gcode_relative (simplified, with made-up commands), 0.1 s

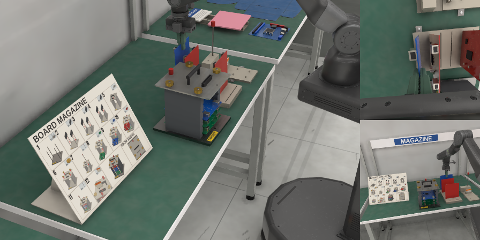R 627 274 989, -6 -2 -100, -96 -28 6, 1. Base. Camera -606 1736 1906, 54 -63 -55, -76 -65 0

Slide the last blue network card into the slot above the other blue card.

G91 G1 X1.6 Y0.2 Z25.8 A0.0 B0.0 C0.0 S0.4
